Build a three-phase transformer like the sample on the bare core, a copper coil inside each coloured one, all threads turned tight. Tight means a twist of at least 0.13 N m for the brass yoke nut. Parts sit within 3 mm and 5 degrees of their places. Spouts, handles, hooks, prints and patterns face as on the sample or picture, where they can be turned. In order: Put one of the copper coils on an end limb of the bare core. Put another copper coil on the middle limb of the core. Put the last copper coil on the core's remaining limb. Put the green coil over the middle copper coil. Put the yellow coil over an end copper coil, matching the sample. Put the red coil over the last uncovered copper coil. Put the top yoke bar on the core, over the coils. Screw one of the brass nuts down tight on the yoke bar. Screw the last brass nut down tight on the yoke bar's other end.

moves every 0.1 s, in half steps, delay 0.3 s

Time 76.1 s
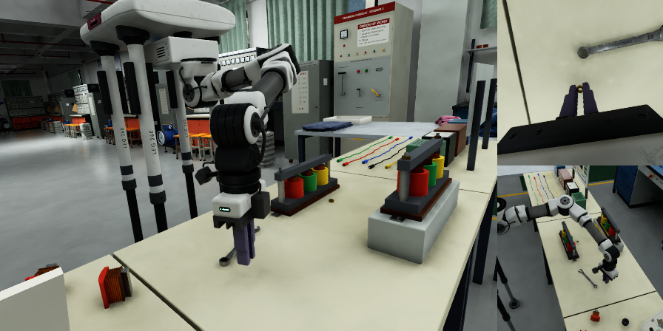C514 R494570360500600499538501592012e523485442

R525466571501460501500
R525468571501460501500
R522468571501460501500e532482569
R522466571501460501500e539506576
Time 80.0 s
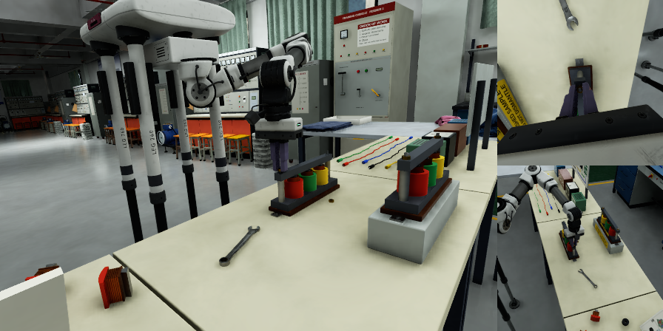C514 R517551424500600500419500559012e544468507

R500504500500616500500
R500504500500618500500e510534507
R500504500500618500500
R500504500500618500500
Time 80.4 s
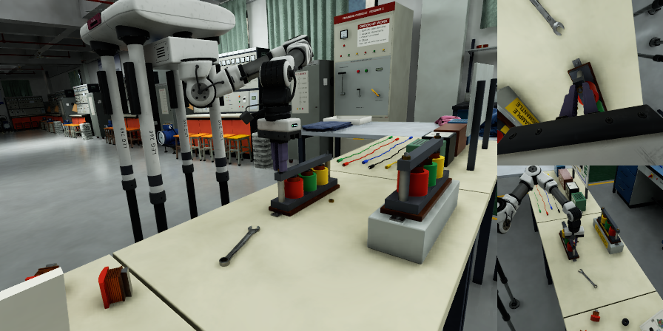C514 R517551424500600500449500586012e545470507

R500504500500618500500
R500504500500620500500
R500504500500620500500
R500504500500618500500
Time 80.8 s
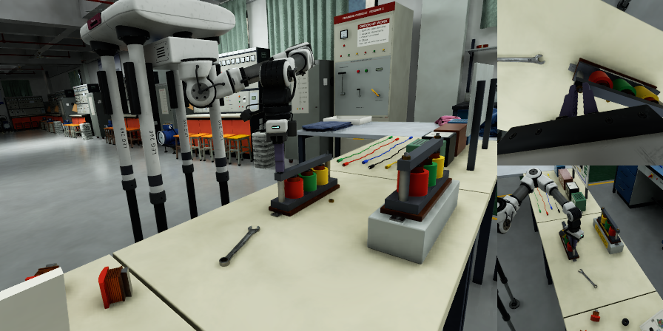C514 R517551424500600500530500596012e547475508

R500504500500618500500
R500504500500618500500e504526501
R500504500500618500500
R500504500500618500500
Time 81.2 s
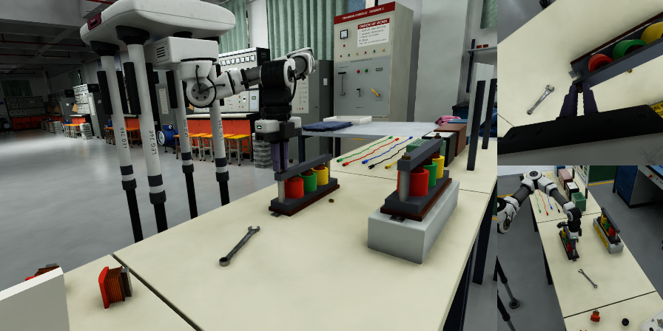C514 R517551424500600500595500532012e548480509

R500504500500620500500
R500504500500620500500
R500504500500618500500
R499504499500618500500
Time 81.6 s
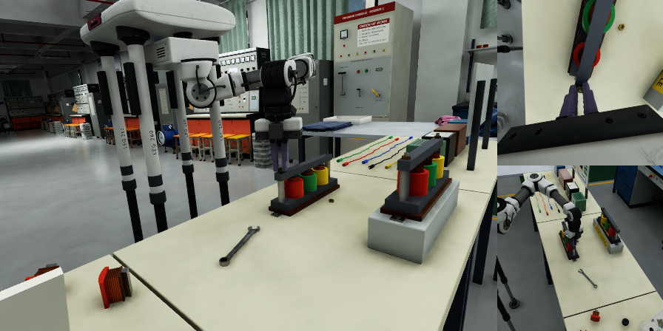C514 R517551424500600500587500452012e548484509

R499504499500618500500
R499504499500618500500
R499504499500618500500
R499504499500620500500e503520500
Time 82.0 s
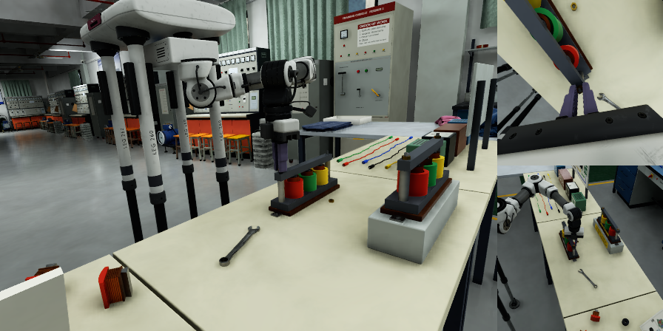C514 R517551424500600500523500403012e549487509

R499504499500620500500
R499504499499618501500
R497502500499618501500
R497502500500618500500
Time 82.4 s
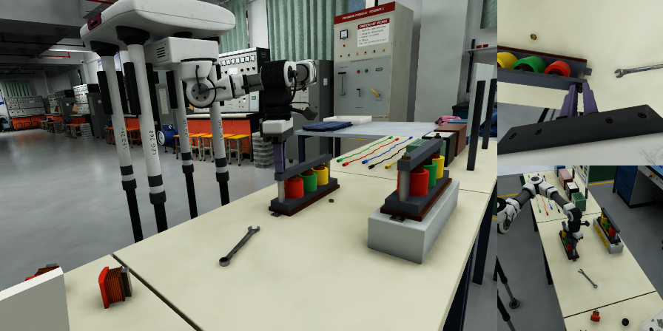C514 R517551424500600500443500418012e549490509

R497502500500620500500
R497502500500612500500
R500502500500572500500
R500502500499530501500
